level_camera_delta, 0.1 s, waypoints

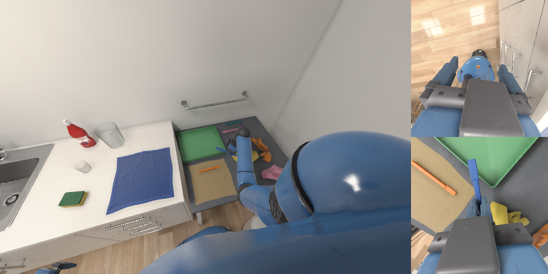R 155 776 524, -23 97 12, 43 -1 90, 11. L -560 774 -94, 0 100 0, 12 0 99, 94. Base. Head -25 50. Camera 1651, 0 77 64, 100 0 0

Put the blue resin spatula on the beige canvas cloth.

R480500480499484500497 L500500500500500500500 B500500500 E501501
